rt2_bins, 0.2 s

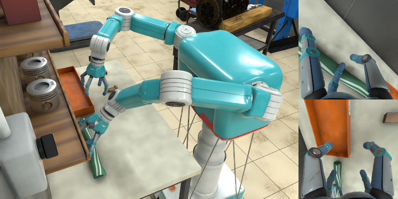R 521 -244 108, 24 0 -97, -72 67 -18, 96, tips 0 -55 124, 54 0 124, 0 55 124, -54 0 123. L 625 7 57, 73 1 -68, 68 0 73, 21, tips 0 15 123, 95 0 109, 0 -19 125, -96 0 109. Base. Camera 666 783 814, -30 -74 -60, -93 37 1

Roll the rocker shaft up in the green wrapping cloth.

0 133 141 127 129 131 128 60 128 128 128 128 128 128 128 128 128 128 128 128 122 142 134 128 128 128 206 128 128 128 128 128 128 128 130 127 128 128 128 128 128 128
